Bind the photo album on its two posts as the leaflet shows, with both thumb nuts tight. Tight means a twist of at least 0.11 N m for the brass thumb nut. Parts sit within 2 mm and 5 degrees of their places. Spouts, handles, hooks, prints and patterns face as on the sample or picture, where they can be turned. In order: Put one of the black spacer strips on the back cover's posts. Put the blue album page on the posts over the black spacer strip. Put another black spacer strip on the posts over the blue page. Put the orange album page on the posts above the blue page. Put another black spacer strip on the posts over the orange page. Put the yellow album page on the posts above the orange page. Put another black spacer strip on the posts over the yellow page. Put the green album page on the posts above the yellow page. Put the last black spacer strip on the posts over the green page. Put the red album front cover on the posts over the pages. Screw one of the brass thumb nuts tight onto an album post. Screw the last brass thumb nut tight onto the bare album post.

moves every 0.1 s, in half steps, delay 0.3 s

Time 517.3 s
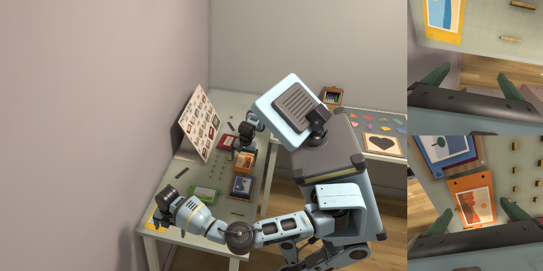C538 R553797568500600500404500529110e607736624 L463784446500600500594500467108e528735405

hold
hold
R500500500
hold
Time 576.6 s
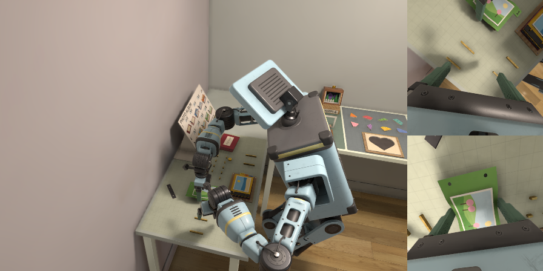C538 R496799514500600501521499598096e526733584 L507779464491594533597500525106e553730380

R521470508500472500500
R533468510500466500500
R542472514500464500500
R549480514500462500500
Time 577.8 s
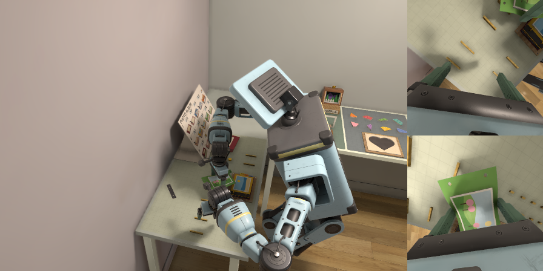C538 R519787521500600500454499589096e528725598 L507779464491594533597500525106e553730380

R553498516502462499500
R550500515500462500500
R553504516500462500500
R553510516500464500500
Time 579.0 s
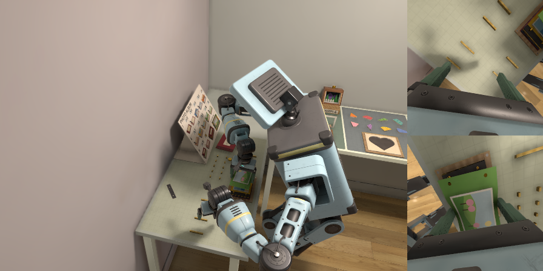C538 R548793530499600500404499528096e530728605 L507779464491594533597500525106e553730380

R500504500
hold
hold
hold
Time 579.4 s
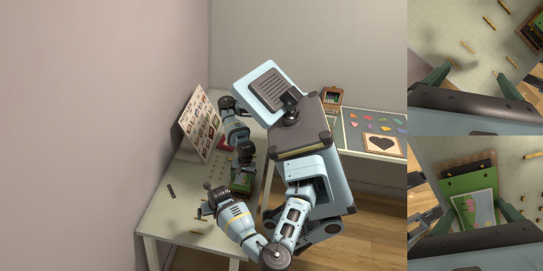C538 R548796530499600500403499525096e530730605 L507779464491594533597500525106e553730380

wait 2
R498502489502500499500
R496504479
R497506481
R501508490
R501506497
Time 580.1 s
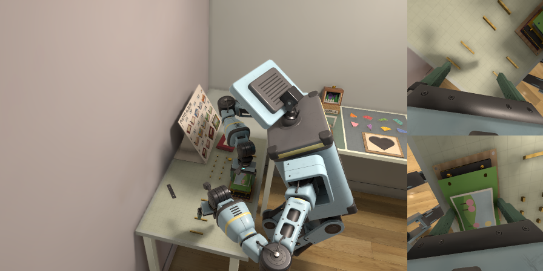C538 R548796529499600501403499525096e530730603 L507779464491594533597500525106e553730380

hold
hold
R498502501
R498506501
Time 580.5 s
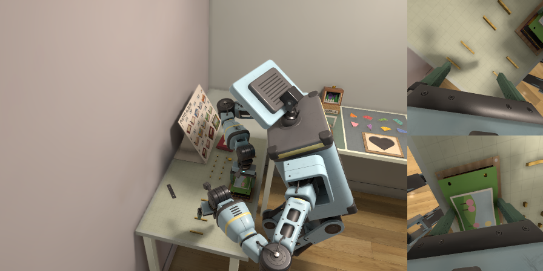C538 R548798527500600501403499525096e529731601 L507779464491594533597500525106e553730380

R500508500
R500506500
R500506500
R500506500
R500504500
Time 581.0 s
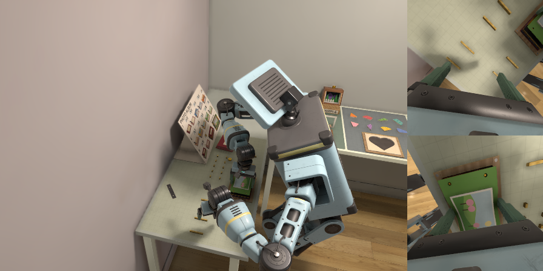C538 R548799527500600501403499525096e529732601 L507779464491594533597500525106e553730380

hold
hold
hold
hold
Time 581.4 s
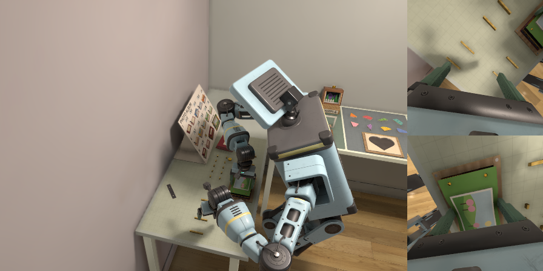C538 R548800527500600501403499525096e529732601 L507779464491594533597500525106e553730380

hold
R500500500500498500511
hold
hold
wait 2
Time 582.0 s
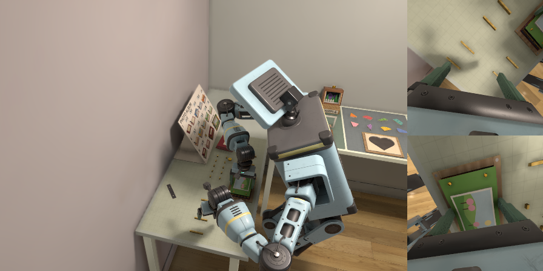C538 R548800527500600501403500524106e529732601 L507779464491594533597500525106e553730380

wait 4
R500492500
R500480500500502500503
R497462499500506500500
R486450497496510500500
R457446496492516503500e503464524
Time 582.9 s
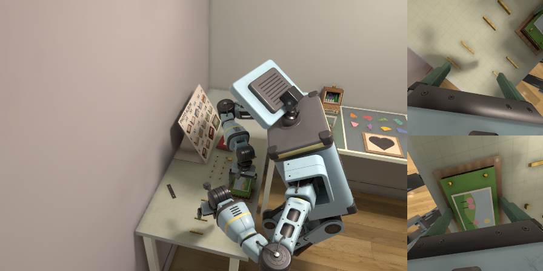C538 R548798527500600501403499524108e529731601 L507779464491594533597500525106e553730380

R426452495491524504500
R403466493489528505500
R391480494489530505500
R386490492489532505500
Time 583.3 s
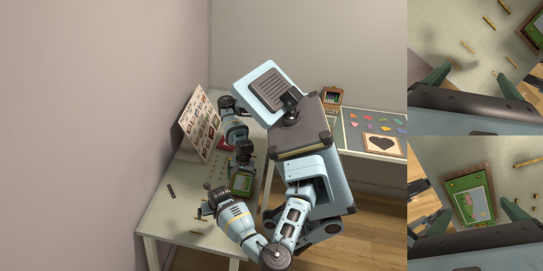C538 R541788526498600497406499534110e530725605 L507779464491594533597500525106e553730380

R386494492488532508500
R386496492489530509500e497500492
R384496493490530511500e495498489
R384496493490530511500e494502483
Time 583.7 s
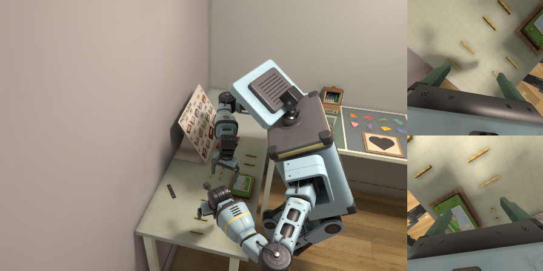C538 R517784524494599490416500555110e530725607 L507779464491594533597500525106e553730380

R386496492490530511500e492504472
R384496493490530511500
R385498495491532513500 L500502500
R388506496493532512500
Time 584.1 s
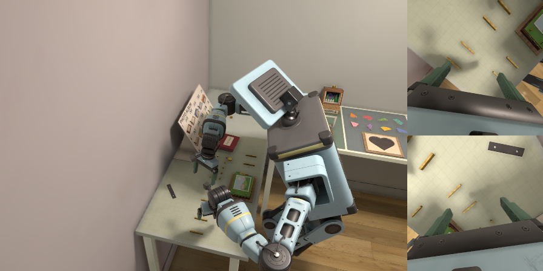C538 R492783523484598485431500572110e529725603 L507779464491594533597500525106e553730380

R394514494494528513500
R414530496496524512500
R438540497497520509500
R467540497497514507500
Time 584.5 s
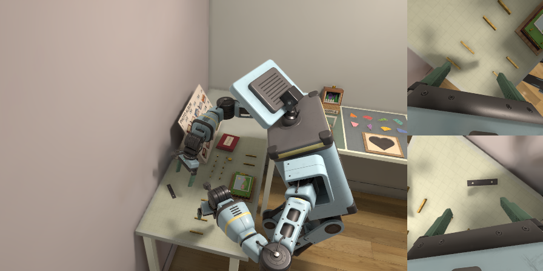C538 R468783522473595484450500587110e527728593 L507779464491594533597500525106e553730380

R487530499499508506500
R496518498
R501510497
hold
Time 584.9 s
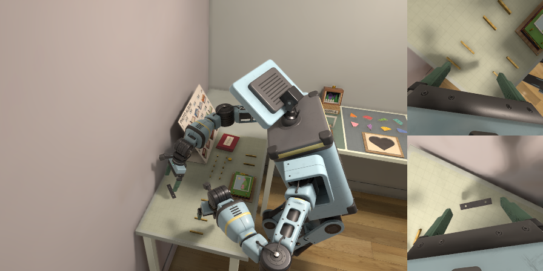C538 R456791521466593486462500592110e526732587 L507779464491594533597500525106e553730380

R500502500
hold
hold
hold
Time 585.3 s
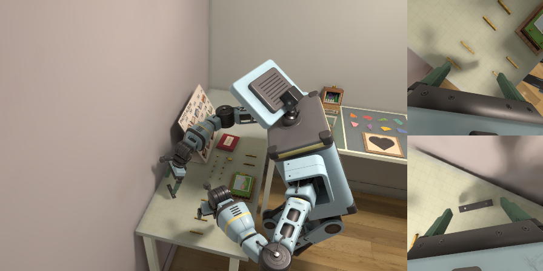C538 R456793521465593486462500593110e527733586 L507779464491594533597500525106e553730380

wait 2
R501510497
R500522496498500501500
R501532494498498501500
R501536497
R501532497500498500500
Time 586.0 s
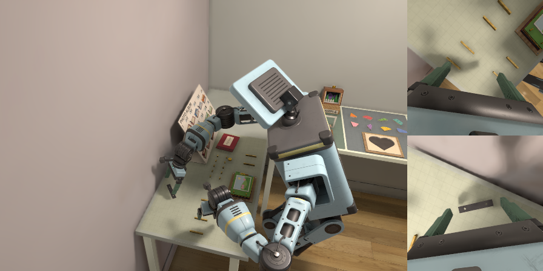C538 R456795520465592486462500593110e527734586 L507779464491594533597500525106e553730380

R499526498
R499518498
R500512500
hold
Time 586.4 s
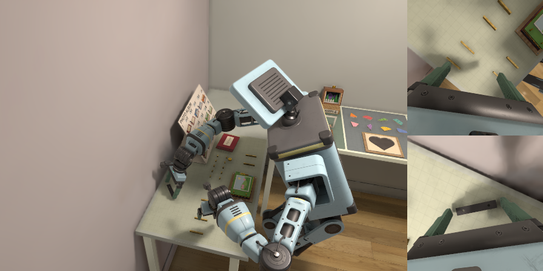C538 R456802520465592485461500592110e527738584 L507779464491594533597500525106e553730380

hold
R500504500500500500486
hold
hold
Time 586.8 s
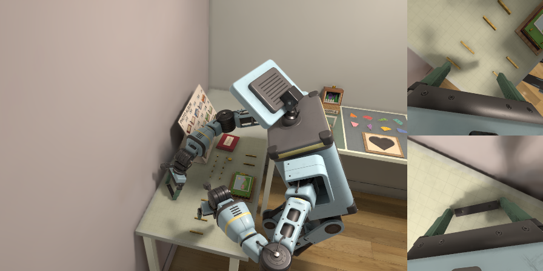C538 R456803520464592485461500592110e527738584 L507779464491594533597500525106e553730380

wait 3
R501496502
R501486502
R504464500500496500500
R515450498500490500500
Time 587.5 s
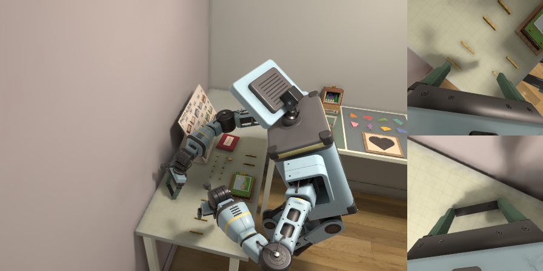C538 R456803520464592485461500592099e527738584 L507779464491594533597500525106e553730380

R542446495500482500500
R572450490499476498500
R592462488499472498500e507474559
R604474488500470500500
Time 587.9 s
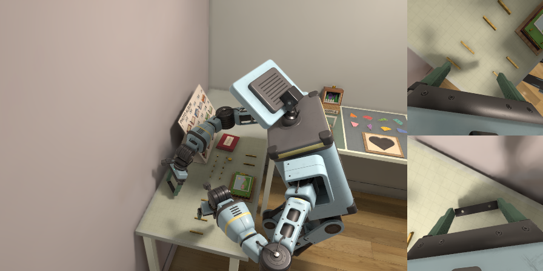C538 R461794519465592482454500589099e527734590 L507779464491594533597500525106e553730380

R610484486500470500500
R612488485500470500500
R610490486499470498500
R610490486499470498500
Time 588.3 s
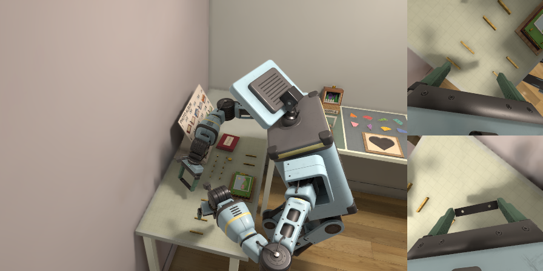C538 R479787517469592476438500579099e528730599 L507779464491594533597500525106e553730380

R612490485499468498500e507488522
R615490486502468499500e504490514
R613490487502470499500e502496506
R610494486499470498500e501498502
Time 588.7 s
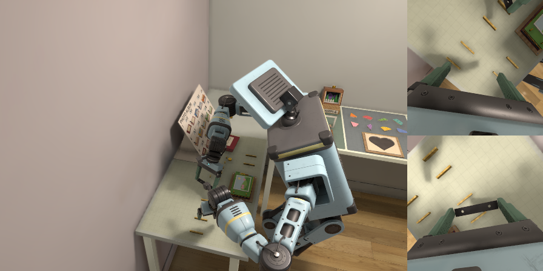C538 R506784514476592468420500560099e531728608 L507779464491594533597500525106e553730380

R608502488499470498500
R604510488500472500500
R580528491500476500500
R555540493499480498500
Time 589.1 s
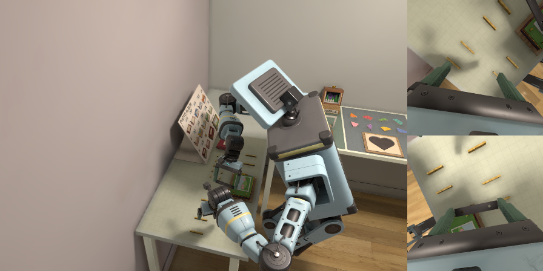C538 R531783512484592464409500541099e531728609 L507779464491594533597500525106e553730380

R528538496501488497500
R511528498502494499500
R502516499
R500510500e499500498
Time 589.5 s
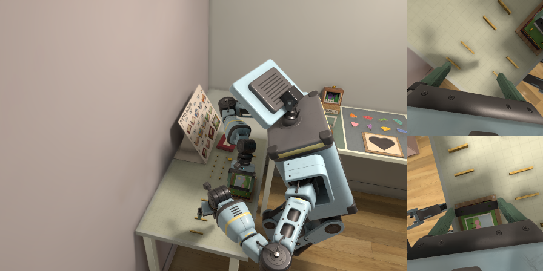C538 R544790510490592462404500527099e531734607 L507779464491594533597500525106e553730380

hold
hold
R500500500
hold
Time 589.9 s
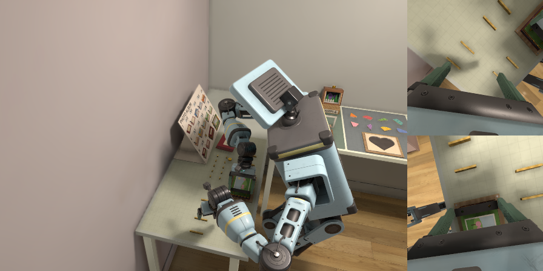C538 R544793510490592462403500526099e531735606 L507779464491594533597500525106e553730380

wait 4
R502502511500498500500
R504502521
R503506519
R501508513
